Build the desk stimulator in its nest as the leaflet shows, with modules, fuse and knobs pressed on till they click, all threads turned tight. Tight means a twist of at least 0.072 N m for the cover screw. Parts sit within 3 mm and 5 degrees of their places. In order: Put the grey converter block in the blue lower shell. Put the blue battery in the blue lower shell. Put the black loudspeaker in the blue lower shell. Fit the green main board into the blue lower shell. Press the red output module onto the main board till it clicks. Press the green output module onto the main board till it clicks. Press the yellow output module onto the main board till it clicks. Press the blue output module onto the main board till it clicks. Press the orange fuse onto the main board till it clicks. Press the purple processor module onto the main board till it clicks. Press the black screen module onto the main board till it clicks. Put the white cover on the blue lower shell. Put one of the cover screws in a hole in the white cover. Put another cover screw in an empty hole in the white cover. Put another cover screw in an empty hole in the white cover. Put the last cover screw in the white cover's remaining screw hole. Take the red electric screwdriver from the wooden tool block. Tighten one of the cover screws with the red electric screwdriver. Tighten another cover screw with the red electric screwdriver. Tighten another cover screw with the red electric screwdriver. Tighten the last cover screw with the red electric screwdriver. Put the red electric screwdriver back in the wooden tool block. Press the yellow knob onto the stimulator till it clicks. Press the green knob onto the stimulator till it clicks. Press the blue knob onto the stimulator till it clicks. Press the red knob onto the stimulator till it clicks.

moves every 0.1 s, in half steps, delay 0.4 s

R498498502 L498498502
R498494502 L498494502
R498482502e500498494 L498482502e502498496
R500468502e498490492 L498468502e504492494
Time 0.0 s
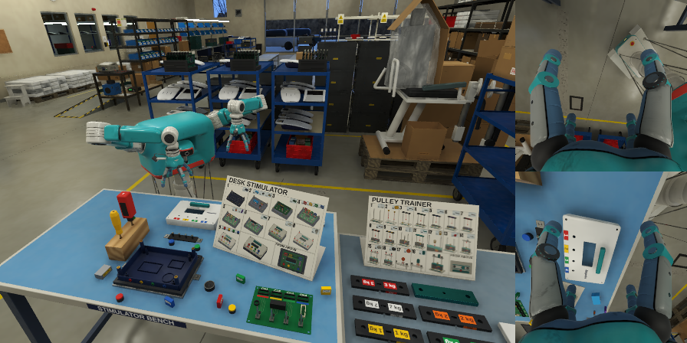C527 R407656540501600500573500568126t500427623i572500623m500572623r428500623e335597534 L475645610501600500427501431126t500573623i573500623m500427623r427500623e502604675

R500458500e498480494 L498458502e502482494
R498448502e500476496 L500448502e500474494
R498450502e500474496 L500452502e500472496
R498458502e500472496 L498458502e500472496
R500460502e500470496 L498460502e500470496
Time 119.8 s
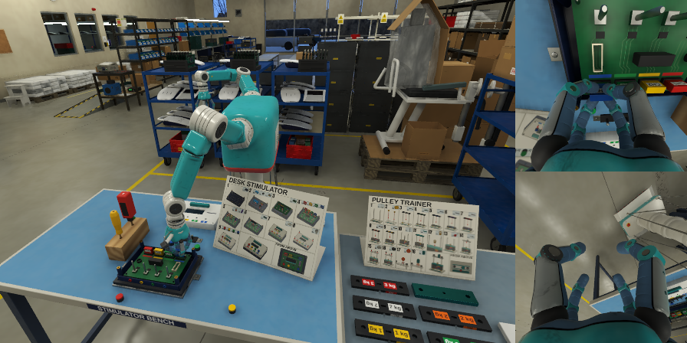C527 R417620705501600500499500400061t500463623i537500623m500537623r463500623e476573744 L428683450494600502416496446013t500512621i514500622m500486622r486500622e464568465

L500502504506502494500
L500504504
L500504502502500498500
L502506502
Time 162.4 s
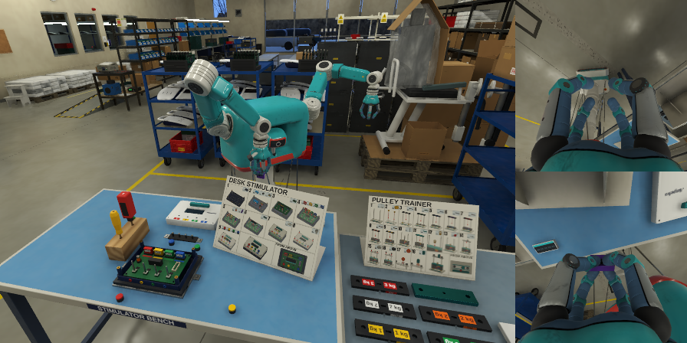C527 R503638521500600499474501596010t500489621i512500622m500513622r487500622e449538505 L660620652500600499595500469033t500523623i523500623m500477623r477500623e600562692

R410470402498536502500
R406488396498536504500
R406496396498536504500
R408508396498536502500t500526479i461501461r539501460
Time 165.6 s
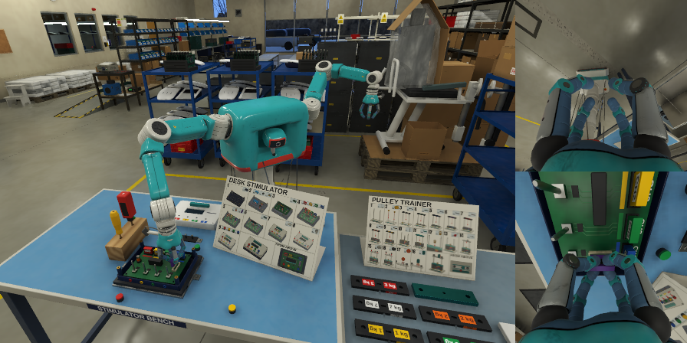C527 R425682439500600501585500553010t500489621i512500622m500513622r487500622e408586495 L660620652500600500595500470033t500523623i523500623m500477623r477500623e600562692

R502506500i461502462r539502460
R502506500i461502462r539502460
R502508500i461502462r539502460
R500508500i461502462r539502460
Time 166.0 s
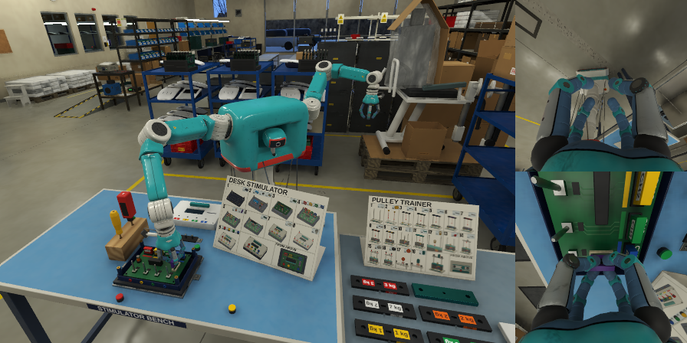C527 R425683438504600501584496554011t500489621i512500622m500513622r487500622e408587494 L660620652500600500595500470033t500523623i523500623m500477623r477500623e600562692

R498510500t500525481i461502462r539502460
R498514500i461502462r539502460
R498516500i461502462r539502460
R498518500i461502462r539502460
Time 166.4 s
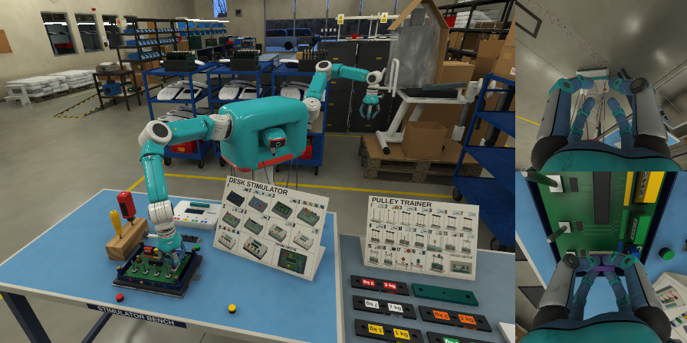C527 R426685438504600501584496554011t500489621i512500622m500513622r487500622e409588494 L660620652500600499595500470033t500523623i523500623m500477623r477500623e600562692

R498522500i461502462r539502460
R498520500i461502462r539502460
R500500498t500527477i461500460m500461462r539500461
hold
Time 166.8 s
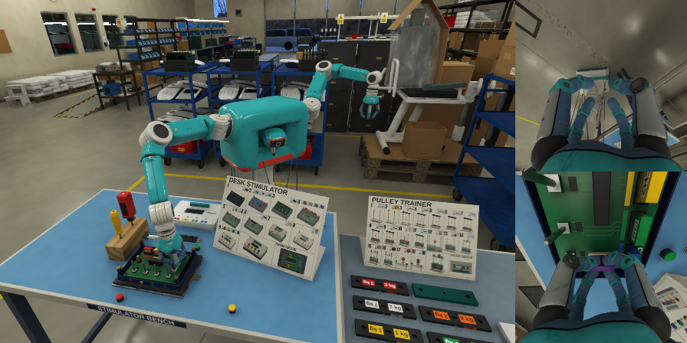C527 R426685438504600501584496554011t500489621i512500622m500513622r487500622e409589493 L660620652500600499595500470033t500523623i523500623m500477623r477500623e600562692

hold
R498500500
hold
hold
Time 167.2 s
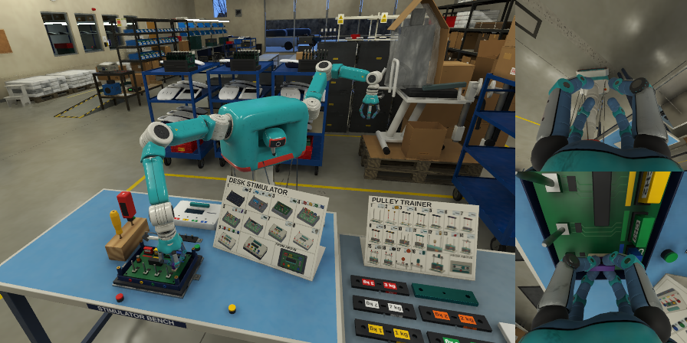C527 R426686438504600501584496554011t500489621i512500622m500513622r487500622e409589493 L660620652500600499595500470033t500523623i523500623m500477623r477500623e600562692

R500498500
hold
hold
hold
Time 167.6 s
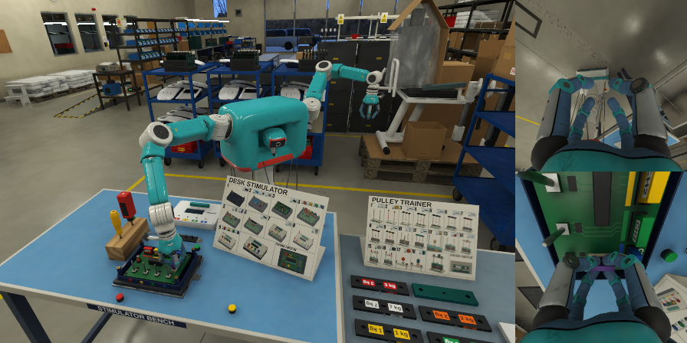C527 R426686438504600501584496554010t500489621i512500622m500513622r487500622e409589493 L660620652500600499595500469033t500523623i523500623m500477623r477500623e600562692

Rt500522484i467500472m500467473r533500473
Rt500508496i487500493m500487493r513500493
Rt500499500i501500500m500501500r499500500
Rt500498500i502500500m500502500r498500500
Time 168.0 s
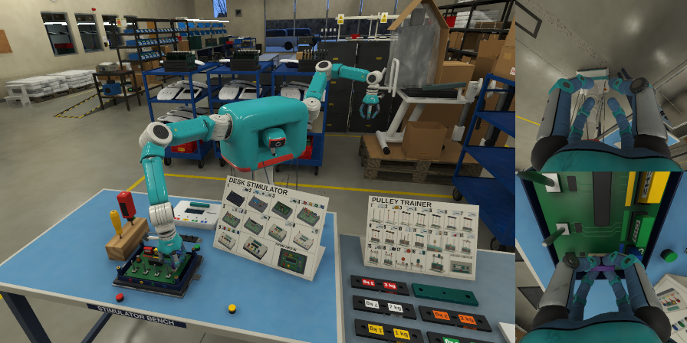C527 R426686438504600501584496554010t500489621i512500622m500513622r487500622e409589493 L660620652500600499595500469033t500523623i523500623m500477623r477500623e600562692

Rt500497500i504500500m500503500r497500500
Rt500497500i504500500m500504500r497500500
Rt500494500i507500500m500506500r494500500
Rt500492501i507500501m500506501r494500501
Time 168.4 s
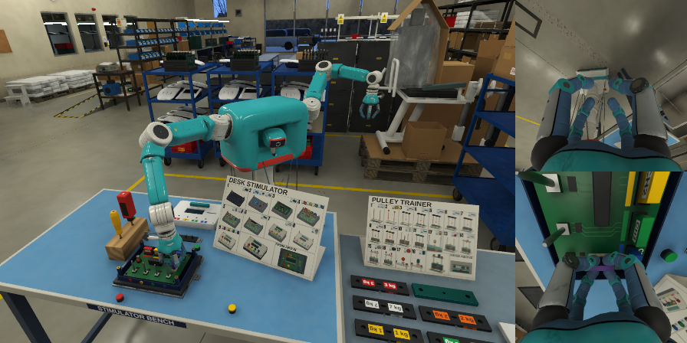C527 R425686438504600501584496554013t500488622i512500622m500514622r486500622e409589493 L660620652500600499595500469033t500523623i523500623m500477623r477500623e600562692

Ri505500501m500503501
Rt500497501r498500501
R498496500t500500501
R498482500
